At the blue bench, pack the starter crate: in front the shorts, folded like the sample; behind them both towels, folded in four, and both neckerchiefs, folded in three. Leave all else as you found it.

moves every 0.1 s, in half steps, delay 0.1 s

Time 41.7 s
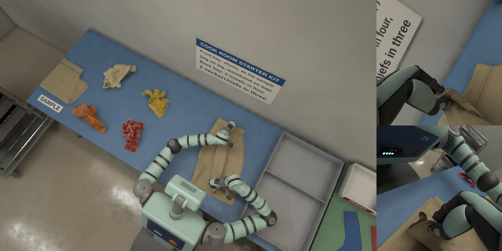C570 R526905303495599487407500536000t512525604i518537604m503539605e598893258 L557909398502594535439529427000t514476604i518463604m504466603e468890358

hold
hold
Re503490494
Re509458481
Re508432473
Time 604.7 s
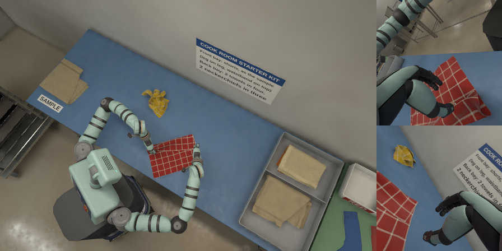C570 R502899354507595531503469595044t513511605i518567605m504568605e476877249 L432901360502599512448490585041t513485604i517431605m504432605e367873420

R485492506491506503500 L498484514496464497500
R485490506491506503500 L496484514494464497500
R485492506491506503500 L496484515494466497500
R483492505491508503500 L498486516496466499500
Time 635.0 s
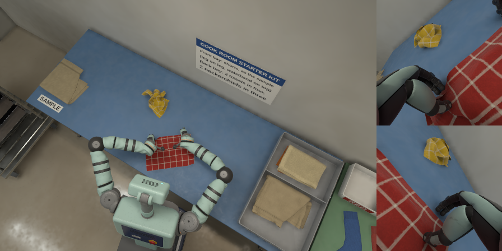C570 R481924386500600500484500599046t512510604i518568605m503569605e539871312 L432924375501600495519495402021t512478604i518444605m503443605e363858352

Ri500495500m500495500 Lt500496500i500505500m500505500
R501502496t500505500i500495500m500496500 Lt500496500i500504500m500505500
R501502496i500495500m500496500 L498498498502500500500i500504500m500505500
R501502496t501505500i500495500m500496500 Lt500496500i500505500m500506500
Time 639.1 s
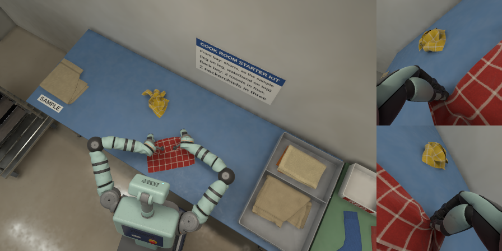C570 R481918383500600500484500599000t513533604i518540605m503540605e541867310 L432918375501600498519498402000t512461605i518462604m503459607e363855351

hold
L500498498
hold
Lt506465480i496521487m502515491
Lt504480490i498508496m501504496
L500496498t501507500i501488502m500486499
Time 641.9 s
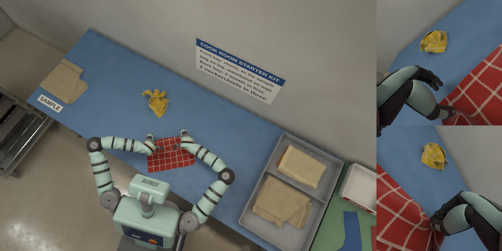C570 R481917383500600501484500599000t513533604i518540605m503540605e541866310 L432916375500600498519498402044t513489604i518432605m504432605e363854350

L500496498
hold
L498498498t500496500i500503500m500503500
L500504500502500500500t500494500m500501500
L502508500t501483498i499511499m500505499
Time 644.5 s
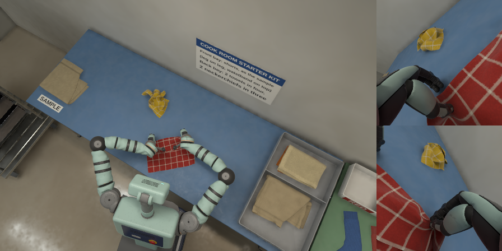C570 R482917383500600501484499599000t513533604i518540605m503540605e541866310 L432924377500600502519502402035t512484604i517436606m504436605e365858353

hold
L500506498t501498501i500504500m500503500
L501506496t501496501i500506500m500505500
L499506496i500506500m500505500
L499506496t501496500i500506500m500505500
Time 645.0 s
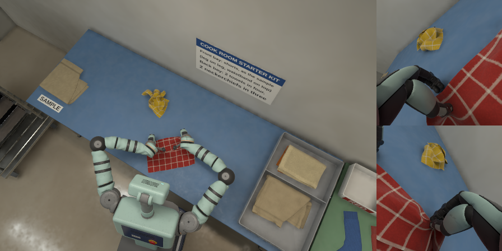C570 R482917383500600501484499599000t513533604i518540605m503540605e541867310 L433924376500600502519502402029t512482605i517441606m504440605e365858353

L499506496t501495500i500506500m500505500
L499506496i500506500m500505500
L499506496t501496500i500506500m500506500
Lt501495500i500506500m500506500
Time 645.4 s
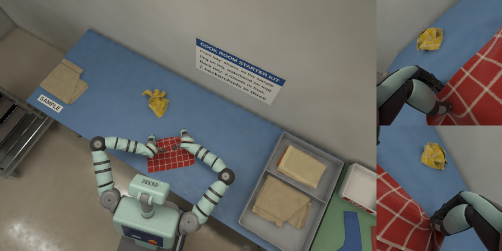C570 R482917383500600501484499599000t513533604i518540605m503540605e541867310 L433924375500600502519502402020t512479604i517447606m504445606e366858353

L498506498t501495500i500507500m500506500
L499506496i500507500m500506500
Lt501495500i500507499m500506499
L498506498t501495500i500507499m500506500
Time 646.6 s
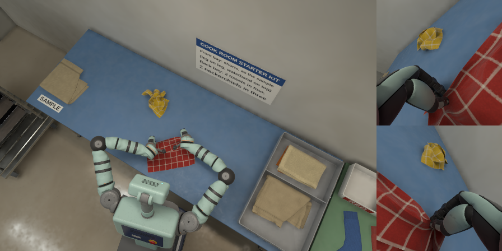C570 R482917383500600501484499599000t513533604i518540605m503540605e541866310 L433924374500600502519502402000t511470604i518459605m502459605e366857353

hold
Lt506466482i497523486m502512493
Li497524486
hold
Lm502513493
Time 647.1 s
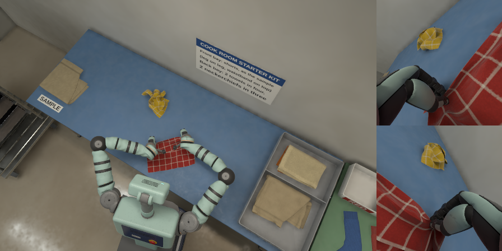C570 R481917383500600501484499599000t513533604i518540605m503540605e541866310 L433924374500600502519502402000t512470604i518459605m503458605e366857353

hold
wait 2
R500496500 L501494496t506465481
R500492500502498500500 L499482494
R502486498 L499464494m502513492
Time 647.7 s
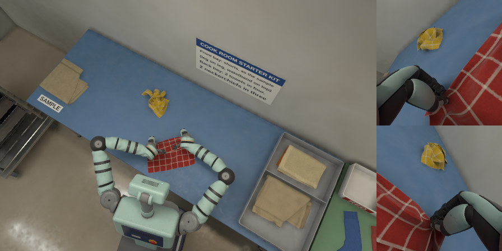C570 R482917383500600501484499599000t513533604i518540605m503540605e541866310 L433924373499600502519502402000t512469604i518459605m502459606e367857352

R503482494502496500500 L499452492i496525485
R503478494502496500500 L500448490
R503476494504496501500 L500448488502500500500
R503470492 L502450488504500501500m501514492
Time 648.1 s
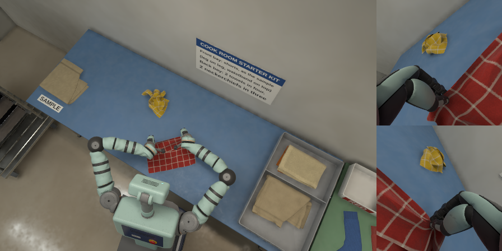C570 R482912383500600503481497598000t513533604i518540605m503540605e543865308 L433913372500600503519503402000t512469604i518459605m504459606e365850349

R504462490504498501500 L502452486
R504454486504498501500 L501452482504500501500
R504450485504498501500 L501450480e502482490
R505446483504498501500 L501450480504500503500
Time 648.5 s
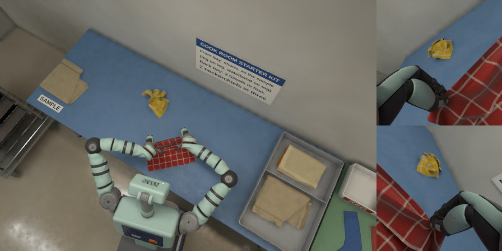C570 R483904381499600505479494598000t513533604i518540605m503540605e544862306 L433904369499600506519506402000t512469604i518459605m503459606e365845346

R503444482504498501500 L501452482504500503500
R504446485502498500500 L503452482504500501500
R504448486502498500500 L503452482
R502448486504498501500 L501452484502500500500
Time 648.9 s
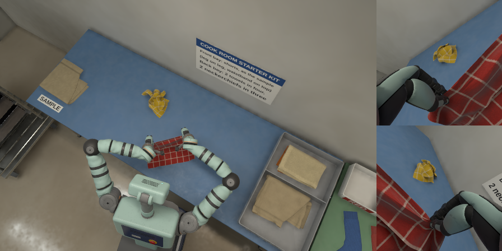C570 R484893378498600508478492597000t513533604i518540605m503540605e545857302 L434893365498600508519508402000t512469604i518459605m503459606e365839343

R502450486504498501500 L500450486504500501500
R504450486502498500500e500478486 L502450486
R504450486502498500500 L502450484502500500500
R502450488502498500500 L501450484504500501500
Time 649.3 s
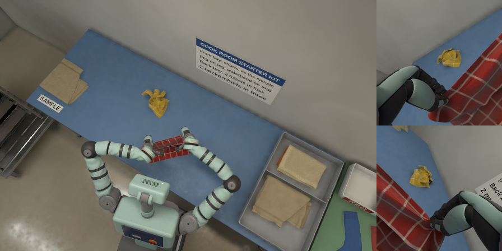C570 R485882375498599510476489597000t513533604i518540605m503540605e546852298 L435883363498599510519510402000t512469604i518459605m503459606e365834338

R502450488504498501500 L500450486
R504450488 L502450486502500502500
R504452488502498500500 L502452488504500503500
R502460490502498500500 L502460490
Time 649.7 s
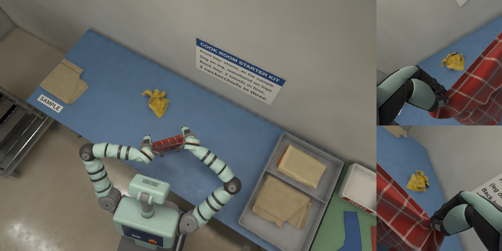C570 R486872373497599512475487596000t513533604i518540605m503540605e546849296 L435872360497599512519513403000t512469604i518459605m503459606e366828334

R501472494i497478487 L499470492
R499484496 L499484496
L498494498
hold
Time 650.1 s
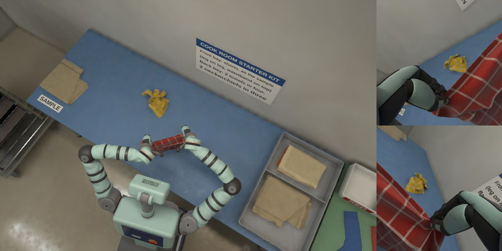C570 R486867372497599513474487596000t513533604i518540605m503540605e546847295 L435867359497599513519513403000t512469604i518459605m503459606e366826331

Rm502488493
R500496498
hold
hold
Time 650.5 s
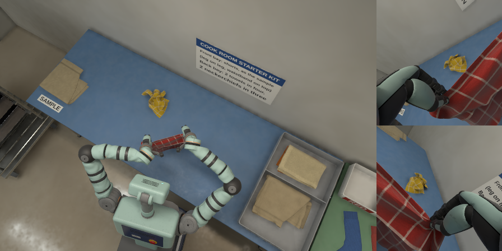C570 R486867372497599513474487596000t513533604i518540605m503540605e546847295 L435867359497599513519513403000t512469604i518459605m503459606e366826331

hold
hold
hold
hold
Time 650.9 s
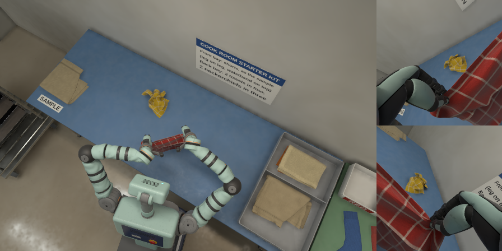C570 R486867372497599513474487596000t513533604i518540605m503540605e546847295 L435867359497599513519513403000t512469604i518459605m503459606e366826331

hold
hold
hold
hold
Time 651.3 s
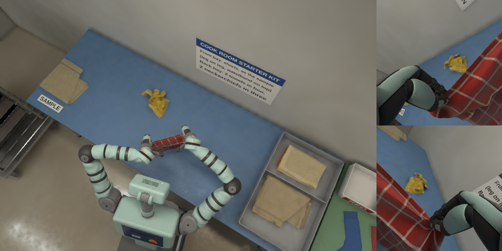C570 R486867372497599513474487596000t513533604i518540605m503540605e546847295 L435867359497599513519513403000t512469604i518459605m503459606e366826331

hold
hold
hold
hold
hold
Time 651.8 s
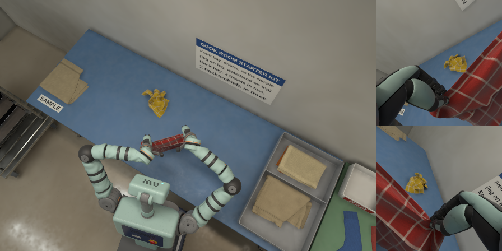C570 R486867372497599513474487596000t513533604i518540605m503540605e546847295 L435867359497599513519513403000t512469604i518459605m503459606e366826331

R506494499502502500500 L505494505502504500500
R516490501502506500500 L512488512502508500500
R526484504502508500500t505534481 L520484517502510500500
R532480505504510499500 L527482524504512499500
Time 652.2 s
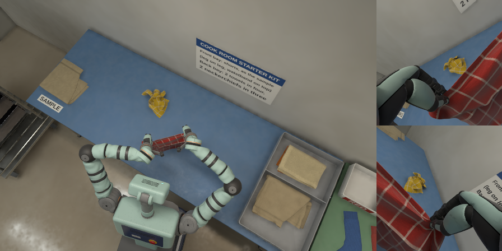C570 R487866372497599514476486596000t513533604i518540605m503540605e546847294 L437866360497599514516514402000t512469604i518459605m503459606e367826332

R534480503504512499500 L528482527504514499500e518524529
R532480503502512498500i497477486 L528480527504516501500
R532480505502512498500 L528480527504516501500
R532480505504512501500 L528482527504516501500
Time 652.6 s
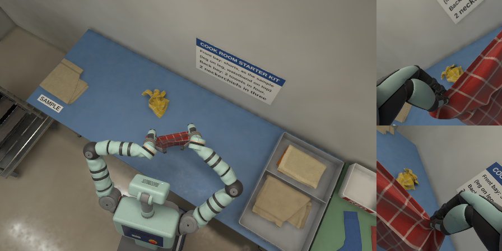C570 R495862374498599516484484597000t513533604i518540605m503540605e547846292 L443863367498599516506516402000t512469604i518459605m503459606e370830336

R532480503504512501500 L528482527504514501500
R532482503502512498500 L530480527504514499500
R532482505502512498500 L530480525504516499500
R530480505504512499500 L528482527504516501500
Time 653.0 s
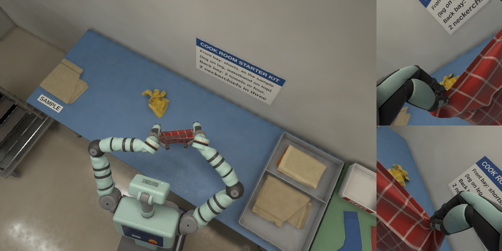C570 R502859375500598518493482598000t513533604i518540605m503540605e548845290 L450859373500598519495519402000t512469604i518459605m503459606e375833340

R528480502504512499500 L528482527504514499500
R530480503504512499500t504534480 L528480527504514499500
R530480503502510500500 L528480527504514501500
R528480504502510500500 L530480527504514501500
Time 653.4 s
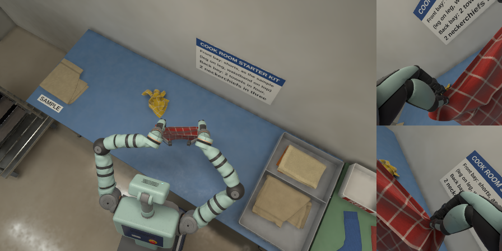C570 R510855377502598521502479598000t513533604i518540605m503540605e549844288 L458855380502598521483521404000t512469604i518459605m503459606e381837344

R528482504504512499500 L530482527504514499500
R526482504504512499500 L528482527504514499500
R526480504502512498500 L529482525504516501500
R526480504502512498500 L529482525504516501500
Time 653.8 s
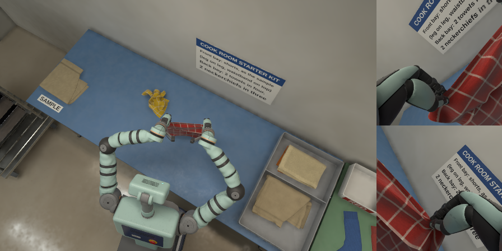C570 R516851378504597523511477597000t513533604i518540605m503540605e549844288 L465851386503597523473523406000t512469604i518459605m503459606e388840346

R526482504504512499500 L528480527504514499500
R526482504504510499500 L529482525504514499500
R522484501502508500500 L523486520504512499500
R512488500502506500500t504534480 L516488515502508498500
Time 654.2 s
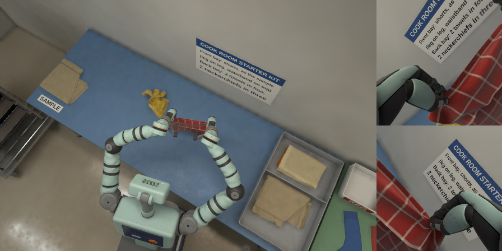C570 R522848380506597524518475595000t514533604i518540605m503540605e548843288 L471848392505597524464524410000t512469604i518459605m503459606e393842346

R504492499
R500494498500502498500
L496496497502500500500
hold
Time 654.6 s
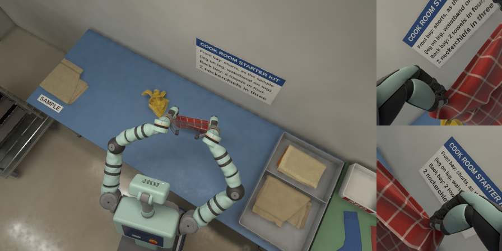C570 R524847380507597525520474594000t514533604i518540605m503540605e548843288 L474847394507597524461525411000t512469604i518459605m503459606e395842346

hold
hold
B500496499
B500489496
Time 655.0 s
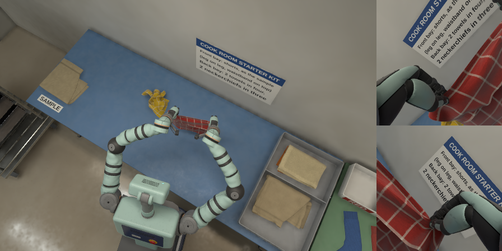C570 R524847380507597525520474594000t514533604i518540605m503540605e548843288 L474847394506597525461525411000t512469604i518459605m503459606e396842346

R503498496 B501481493
B501473491
B501465488
B501458486
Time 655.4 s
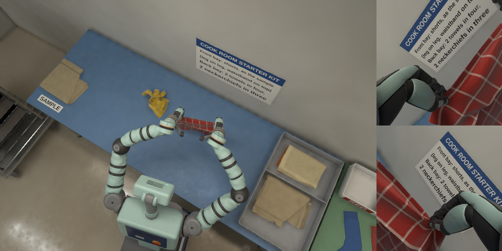C570 R533847377508597525522474594000t514533604i518541605m503540605e557843284 L483847391507597525460526412000t512469604i518459605m503459606e405842345

B501451484
B500445481
B500441479
B501437478
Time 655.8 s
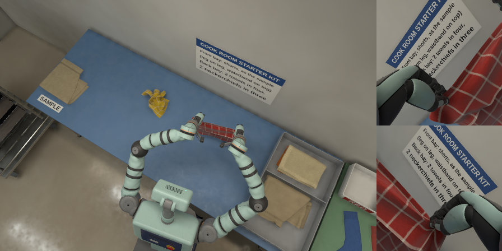C570 R561847366509597524527474593000t514533604i518541605m503540605e579843272 L512847383508597524455526414000t512469604i518459605m503459606e431842340

B501434478
B501432477
B501431476
B501431476
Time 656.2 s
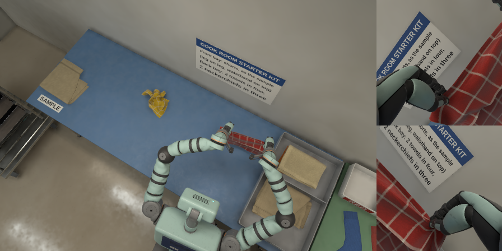C570 R598847349510597524533474591000t514533604i518541605m503540605e609843254 L550847369510597524450525417000t512469604i518459605m503459606e466842332

L496496497 B500431477
B500434478
B501437478
B501441479
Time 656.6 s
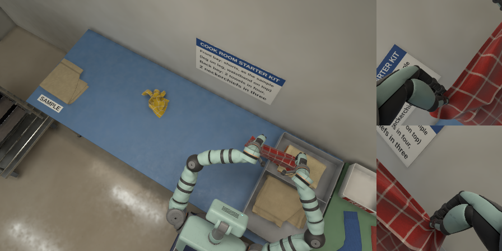C570 R636847328512597523540474588000t514533604i518541605m503540605e640843232 L589847351511597523444525421000t512469604i518460605m503459606e502842321

B501445482
B501451484
B501458485
B500465488
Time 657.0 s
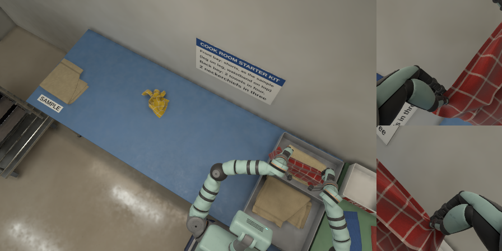C570 R665847309513597522545474586000t514533604i518541605m503539605e663843214 L620847336512597523439525425000t512469604i518460605m503459606e531842310

B500472491
B500480493
B501489496
hold
